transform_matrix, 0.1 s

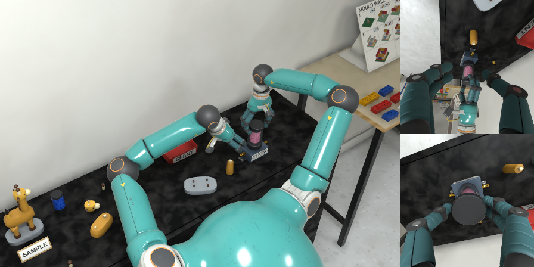R 459 -412 137, 1 -1 -100, 22 98 -1, 56, tips 0 -37 146, 12 36 147, -12 36 147. L 402 -240 193, 15 -54 -83, 96 26 0, 54, tips 0 36 146, 12 -35 147, -12 -35 147. Base. Camera -506 548 1299, 60 -44 -67, -58 -82 1
right matrix: -0.976 0.220 0.005 0.459 0.220 0.976 -0.006 -0.412 -0.006 -0.005 -1.000 0.137; gripper: 0.056; thumb: 0.000 -0.037 0.146; index: 0.012 0.036 0.147; middle: -0.012 0.036 0.147
left matrix: -0.218 0.965 0.149 0.402 0.801 0.264 -0.538 -0.240 -0.558 0.002 -0.830 0.193; gripper: 0.054; thumb: 0.000 0.036 0.146; index: 0.012 -0.035 0.147; middle: -0.012 -0.035 0.147
base: 0.000 0.000 0.000

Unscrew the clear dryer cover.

right matrix: -0.978 0.207 0.005 0.459 0.207 0.978 -0.006 -0.412 -0.006 -0.005 -1.000 0.137; gripper: 0.036; thumb: 0.000 -0.032 0.146; index: 0.012 0.031 0.147; middle: -0.012 0.031 0.147
left matrix: -0.218 0.965 0.149 0.401 0.801 0.264 -0.538 -0.240 -0.558 0.002 -0.830 0.193
